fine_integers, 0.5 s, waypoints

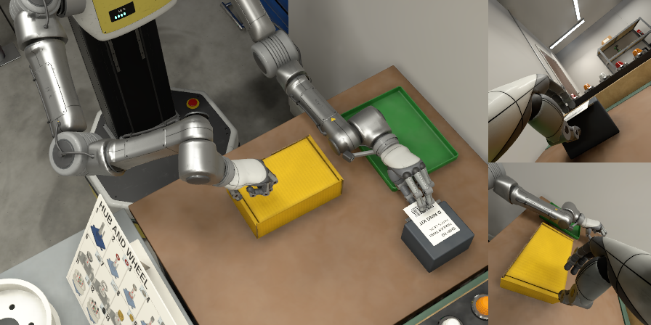R 715 -51 163, 0 0 -100, 25 97 0, 40, tips 14 23 134, 25 78 136, 7 78 135, -11 44 71. L 933 277 77, 79 -4 -62, -62 3 -79, 36, tips 14 -25 134, 26 -77 135, 7 -76 135, -11 -43 72. Base. Camera 1463 -476 1646, -47 26 -85, 56 83 -5
71520,-5089,16266,-4036,-31153,62,3951,1397,2270,13428,2519,7846,13554,683,7836,13529,-1106,4366,7142,93318,27672,7703,-16457,17252,-8428,3581,1427,-2454,13428,2551,-7699,13502,650,-7611,13490,-1064,-4335,7160,0,0,0

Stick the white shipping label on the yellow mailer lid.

71518,-5084,16303,-4087,-31152,52,3968,1407,2202,13415,2518,7866,13557,685,7852,13578,-1108,4363,7101,93360,27726,7727,-16473,17351,-8364,2628,1532,-3082,13430,2551,-7299,13502,650,-7211,13490,-1064,-4336,7185,57,-14,-1
